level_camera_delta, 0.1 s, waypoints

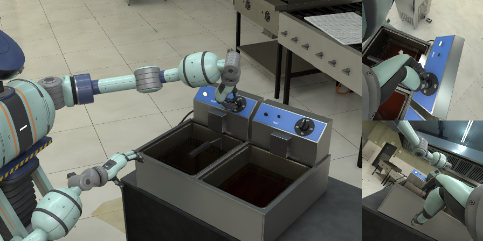R -206 985 1468, 43 74 51, 49 -67 56, 88, tips 15 -5 124, 21 98 126, 4 98 126, -13 98 122. L 173 876 1761, 55 71 43, 81 -59 -5, 3, tips 16 -37 124, 25 -56 124, 4 -54 125, -13 -51 122. Camera 1153, -1 48 88, 100 3 0

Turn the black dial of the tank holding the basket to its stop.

R501500501500500500499t500500500i500498500m500500500r500500500 L502500504531537523497t506458476i495519491m501515493r500500500
